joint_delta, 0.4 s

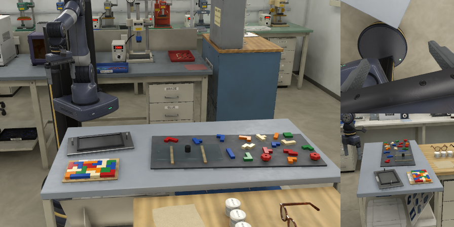R joints 49 9 88 0 83 -49, 292 -270 249, 0 0 -100, 0 -100 0, 110. Torso joints 424. Base. Camera 1708 -1098 716, -62 69 -38, 74 67 0

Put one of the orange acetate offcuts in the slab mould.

R499500500500500501500 B560608435
